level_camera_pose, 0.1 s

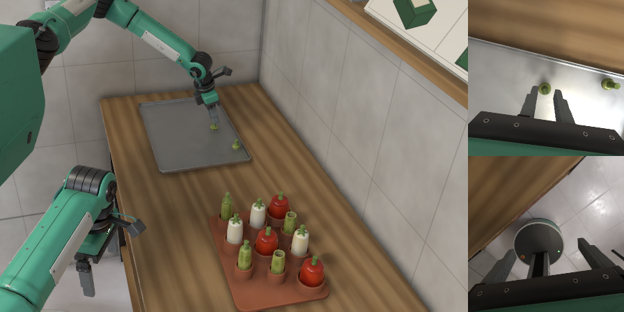R -229 814 753, 0 100 0, -19 0 -98, 110. L -25 947 1586, 24 97 9, 35 0 -94, 28. Base. Camera 1854, 3 57 82, 100 -5 0
R443703438500600500481500402110 L494737646524597509535500406028 B500500500

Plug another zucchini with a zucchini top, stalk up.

R443704438500600500481500402110 L494742646524597509535500406028
